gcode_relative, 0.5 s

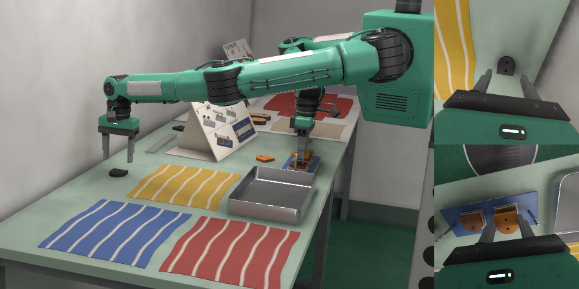R 312 18 70, 0 0 -100, -10 99 1, 49. L 786 329 53, 0 -1 -100, 99 12 0, 65. Base. Camera -162 1934 614, 36 -90 -26, -92 -38 6

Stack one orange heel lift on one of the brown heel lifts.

T1 G91 G1 X1.0 Y-0.8 Z-14.8 A0.2 B-0.6 C0.5 S34.0
